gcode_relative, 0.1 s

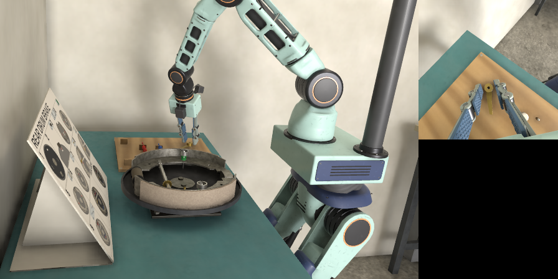R 297 -371 33, -25 -35 -91, -81 58 0, 31. Base. Camera 631 1041 514, -26 -91 -32, -96 25 9

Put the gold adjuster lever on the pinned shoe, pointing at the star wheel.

G91 G1 X0.4 Y0.0 Z-1.1
